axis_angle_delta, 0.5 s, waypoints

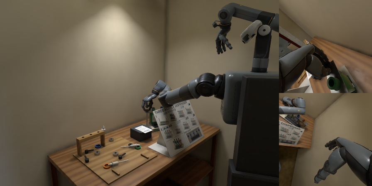R 387 116 641, -7 -39 -92, 89 39 -23, 96, tips 17 -13 122, 29 106 123, 6 107 125, -18 107 121. L 485 647 170, -1 1 -100, 64 -76 -1, 22, tips 17 -28 123, 25 -67 125, 6 -64 124, -13 -40 63. Base. Camera -967 267 653, 93 29 -23, 29 -96 -1

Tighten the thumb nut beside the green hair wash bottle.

right position: 0.0 0.0 0.0; rotation: 0.21 -0.93 -0.31 0.2; thumb: 0.0 0.0 0.0; index: 0.0 0.0 0.0; middle: 0.0 0.0 0.0; ring: 0.0 0.0 0.0
left position: 0.1 0.3 -0.1; rotation: -0.01 0.00 -1.00 54.9; gripper: 0.6; thumb: 0.2 -1.7 -0.5; index: -0.1 1.0 -0.3; middle: 0.0 0.8 -0.3; ring: 0.0 -0.1 -0.5
base: 0.0 0.0 0.0
